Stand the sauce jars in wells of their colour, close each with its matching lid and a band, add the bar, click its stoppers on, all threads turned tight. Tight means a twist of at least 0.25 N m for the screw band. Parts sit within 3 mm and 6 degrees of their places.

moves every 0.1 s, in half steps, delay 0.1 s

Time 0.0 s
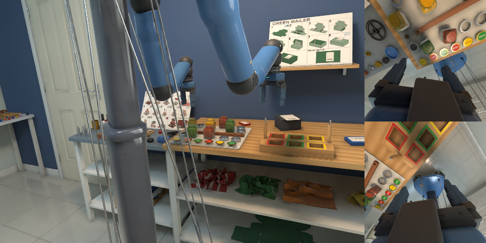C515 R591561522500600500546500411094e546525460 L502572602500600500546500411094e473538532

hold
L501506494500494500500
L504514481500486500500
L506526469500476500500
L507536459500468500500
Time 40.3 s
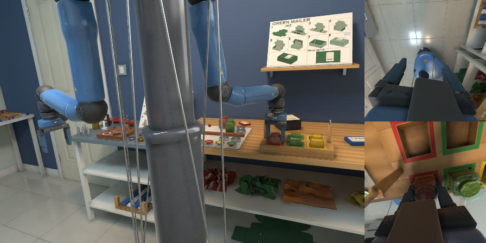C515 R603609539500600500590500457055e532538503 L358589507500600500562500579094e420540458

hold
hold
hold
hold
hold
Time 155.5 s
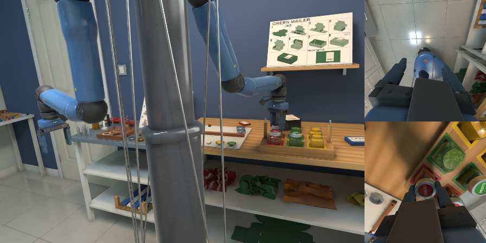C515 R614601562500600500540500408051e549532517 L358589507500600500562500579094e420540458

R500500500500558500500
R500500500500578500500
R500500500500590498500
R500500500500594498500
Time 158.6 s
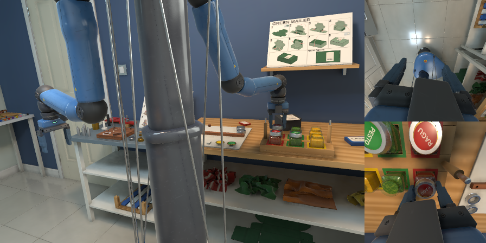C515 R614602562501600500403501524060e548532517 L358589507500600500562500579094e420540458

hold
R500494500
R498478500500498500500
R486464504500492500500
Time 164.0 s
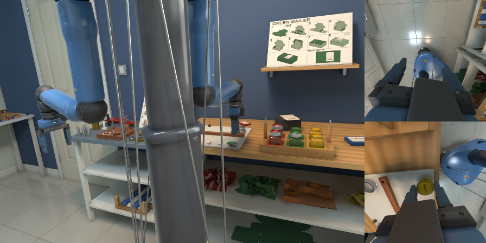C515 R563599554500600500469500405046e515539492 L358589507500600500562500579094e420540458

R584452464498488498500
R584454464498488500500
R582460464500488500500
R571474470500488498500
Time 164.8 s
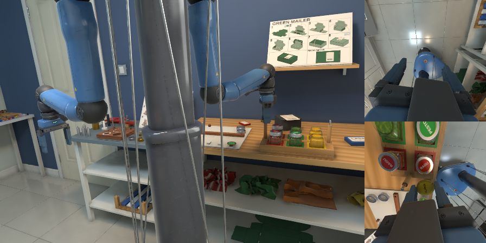C515 R594586541500600500485500401046e526539501 L358589507500600500562500579094e420540458

R586512462500488498500
R594514459500488500500
R594514459500488500500
R592514461500488498500
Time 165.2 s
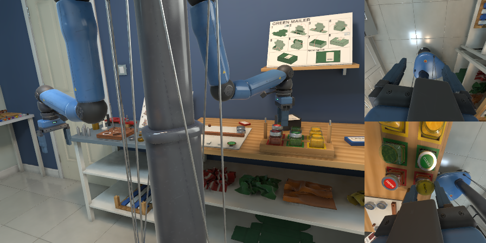C515 R615589532500600500495500400046e542536505 L357589507500600500562500579094e420540458

R592514461500488498500
R590512461500488498500
R580510464500488498500
R559508475500492498500
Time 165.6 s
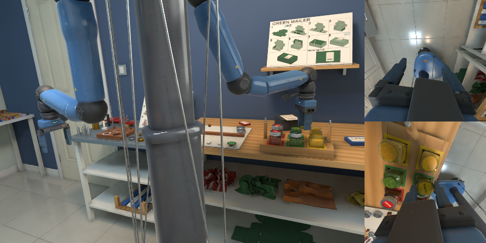C515 R635592523500600500504500400046e559530505 L358589507500600500562500579094e420540458

R536504484500496498500
R517502492
R510500497500498500500
R504500498
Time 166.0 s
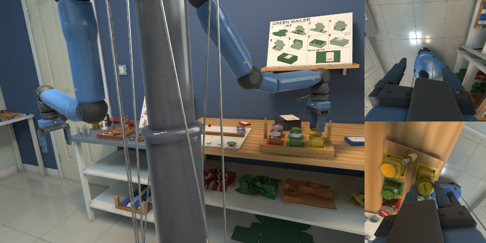C515 R642593520501600500507500400046e563528505 L358588507500600500562500579094e420540458

hold
hold
hold
hold
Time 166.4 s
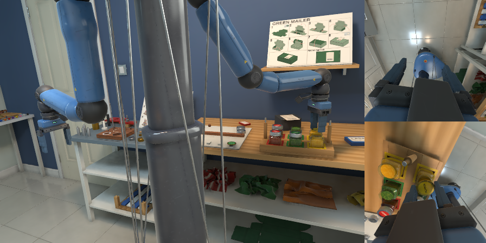C515 R643594519500600500508500400046e564527505 L358589507500600500562500579094e420540458

hold
hold
R500510502498500500500
R500522504
R502524504
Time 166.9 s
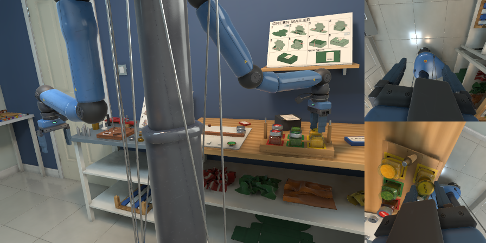C515 R643594520500600500508499400046e564527505 L357589507500600500562500579094e420540458

R502522500
R500514500500500498500
hold
hold
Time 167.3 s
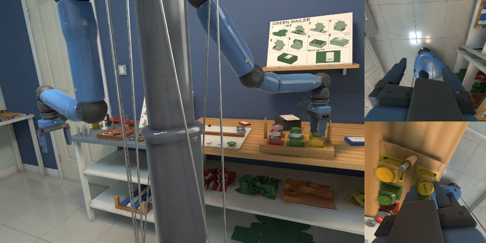C515 R643599520501600499508499400046e565527506 L358589507500600500562500579094e420540458

hold
R500500500500500500510
R500500500500500500509
hold
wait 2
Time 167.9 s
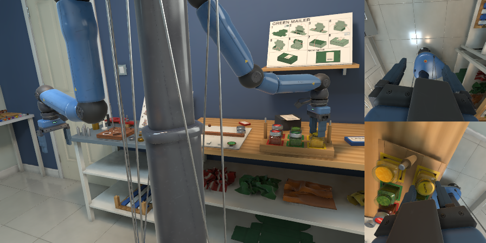C515 R643599520501600499508499400055e565527506 L358589507500600500562500579094e420540458

hold
R498488502
R495472507500498500500
R482462522500490500506
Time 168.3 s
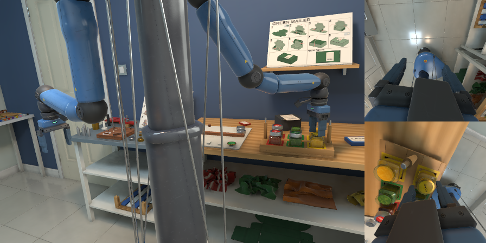C515 R642596521501600499509499400055e564527506 L358588507500600500562500579094e420540458

R463462547500478500500
R447468567498470502500
R439472578498466502500
R435478584500464502500
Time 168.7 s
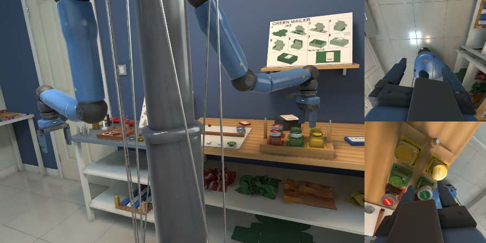C515 R634589532501600498526498403061e558530508 L358589507500600500562500579094e420540458

R435488584500464502500
R435494584500464502500
R433500584502464502500
R433506582502464502500
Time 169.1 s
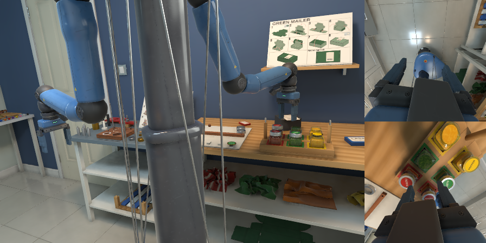C515 R619587551501600499552498415061e550533513 L358589507500600500562500579094e420540458

R433512582500464500500
R437518584500464500500
R437526582502464502500
R439534580502464502500
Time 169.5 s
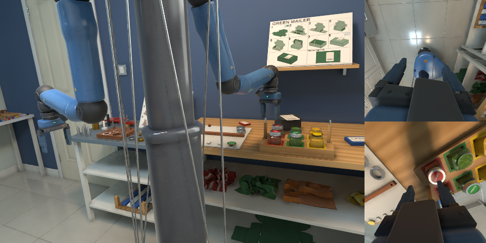C515 R604590570501600499574499433061e544534517 L357589507500600500562500579094e420540458

R439540578500464502500
R440544575500464502500
R440546575502464500500
R440544575502464500500
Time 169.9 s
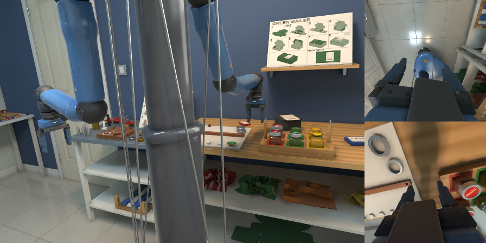C515 R589601589500600499591499459061e541532526 L358589507500600500562500579094e420540458

R442542573502466502500
R451536562502472502500
R465526544502480500500
R481514526502488500500
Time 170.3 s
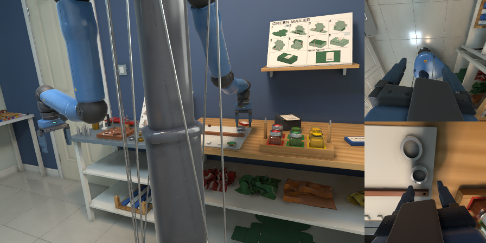C515 R578609603500600499598500480061e541528536 L357589507500600500562500579094e420540458

R493504509
R500500500
R502500498500500500500
hold
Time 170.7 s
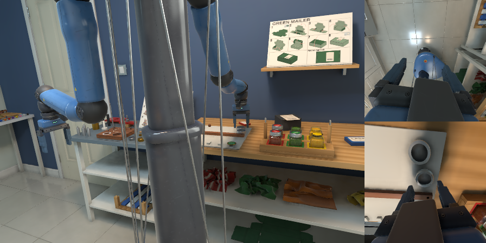C515 R577610604500600500598500482061e541527537 L358589507500600500562500579094e420540458

hold
hold
hold
R500510504
R501520508
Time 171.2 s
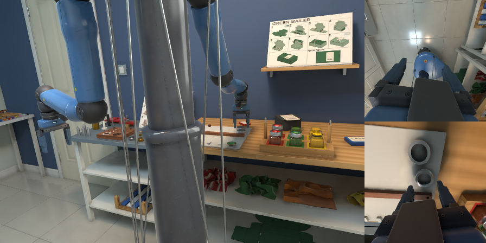C515 R577610604500600500598500482061e541527538 L358589507500600500562500579094e420540458

R501526510
R501530510
R501528510
R501520508
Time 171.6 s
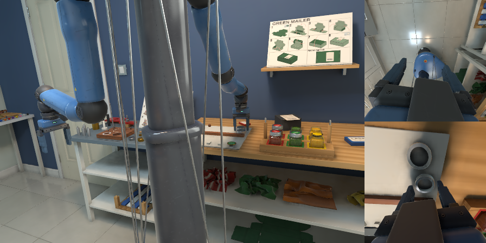C515 R578617606500600500598500482061e544523544 L358589507500600500562500579094e420540458

R500510504
hold
hold
R500498500500498502483
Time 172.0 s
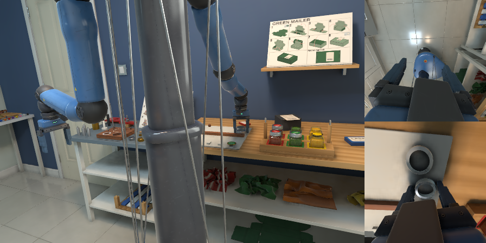C515 R578619607500600500598500482061e545521545 L358589507500600500562500579094e420540458

hold
R500500500500500500500
hold
hold
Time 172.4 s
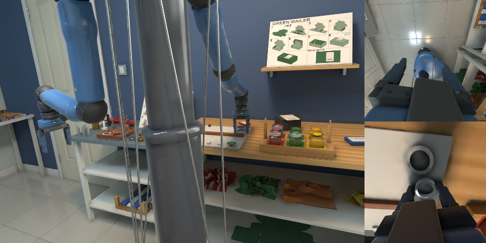C515 R578619607499600500599501483061e545521546 L358589507500600500562500579094e420540458

hold
hold
R500498500500500500492
hold
hold
